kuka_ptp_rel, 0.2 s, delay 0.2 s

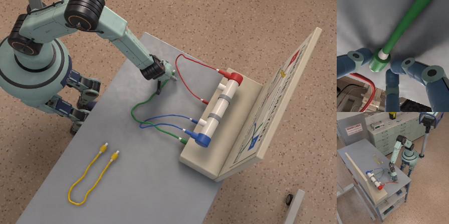R joints 5 30 109 -125 -30 -24, 506 55 18, 24 38 -89, -87 48 -3, 19, tips 0 -37 146, 5 2 145, -9 4 147. Torso joints 256. Base. Camera 518 -580 1393, 2 31 -95, 98 16 7

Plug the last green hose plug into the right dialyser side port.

GRIP(17.2)
